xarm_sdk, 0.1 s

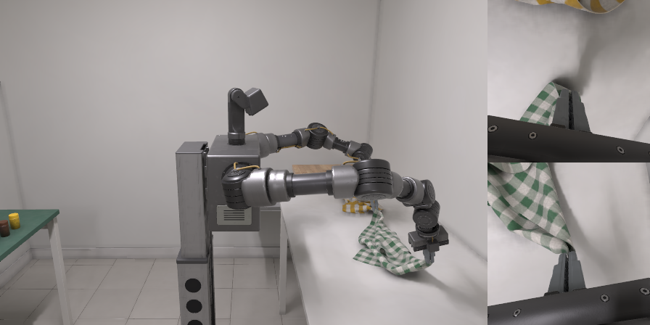R 708 -183 955, 27 26 -93, 96 -3 28, 3. L 701 350 916, 21 -14 -97, 96 -15 23, 3. Base. Camera 104 -1325 1609, -2 96 -26, 100 2 -1
right.set_servo_cartesian([708.5, -183.2, 955.2, 163.4, -15.0, 92.4])
right.set_gripper_position(21)
left.set_servo_cartesian([701.3, 349.9, 916.3, 166.7, 6.0, 79.6])
left.set_gripper_position(23)
base.move(0.0, 0.0, 0.0)

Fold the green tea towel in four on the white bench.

right.set_servo_cartesian([708.2, -183.2, 955.6, 163.4, -15.0, 92.4])
right.set_gripper_position(42)
left.set_servo_cartesian([701.1, 349.9, 916.9, 166.8, 6.0, 79.6])
left.set_gripper_position(131)
